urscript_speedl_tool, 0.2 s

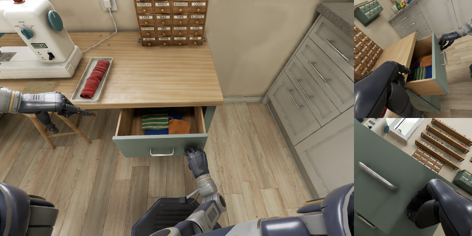R 47 668 284, -26 59 77, -18 -81 56, 0, tips 13 37 122, 19 47 124, 7 43 68, -10 41 61, -21 40 55. L -347 435 288, 18 98 3, -87 17 -46, 71, tips 15 12 123, 15 -106 124, 7 -44 74, -10 -40 66, -21 -39 60. Base. Head 0 55. Camera 744, 0 82 57, 100 0 0

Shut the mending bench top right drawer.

speedl(in_tool([-0.009, 0.014, 0.019, 0.00, -0.02, 0.03]), a=5) # right
rq_move(255) # right
set_thumb([0.000, -0.005, 0.000]) # right
set_index([0.000, 0.000, 0.000]) # right
set_middle([0.000, 0.000, 0.000]) # right
set_ring([0.000, 0.000, 0.000]) # right
set_little([0.000, 0.000, 0.000]) # right
speedl(in_tool([0.000, 0.000, 0.000, 0.00, 0.00, 0.00]), a=5) # left
rq_move(65) # left
set_thumb([0.000, 0.000, 0.000]) # left
set_index([0.000, 0.000, 0.000]) # left
set_middle([0.000, 0.000, 0.000]) # left
set_ring([0.000, 0.000, 0.000]) # left
set_little([0.000, 0.000, 0.000]) # left
set_base([0.000, 0.000, 0.00])
set_head([0.00, 0.00])
